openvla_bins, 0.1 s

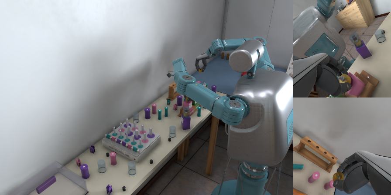R 382 -198 1890, 2 86 51, -68 -36 64, 19, tips 16 29 124, 23 63 125, 5 62 125. L 261 3 1696, 3 86 50, -62 -38 69, 19, tips 15 -29 124, 25 -62 125, 6 -63 125. Base. Camera 1784, -2 -86 -50

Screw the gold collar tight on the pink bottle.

128 128 128 128 128 128 11 128 128 128 128 128 128 128 128 128 128 128 128 128 125 127 48 128 133 129 128 125 128 128 125 129 128 128 128
